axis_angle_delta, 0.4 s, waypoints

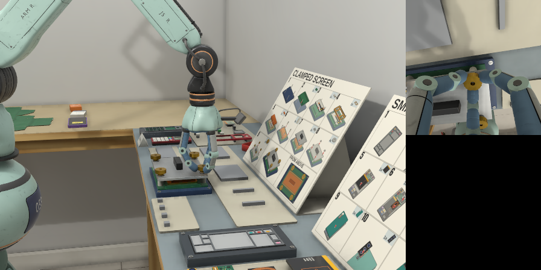R 463 -74 59, 0 0 -100, -63 -77 0, 20, tips 0 -18 146, 15 9 146, -16 8 146. Base. Camera 250 -1191 410, 18 95 -24, 98 -19 -1

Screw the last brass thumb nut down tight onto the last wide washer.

position: 0.0 0.0 0.0; rotation: 0.00 -0.01 -1.00 42.8; gripper: 0.5; thumb: 0.0 1.3 -0.6; index: -1.3 -0.9 -0.8; middle: 1.4 -1.3 -0.9
base: 0.0 0.0 0.0
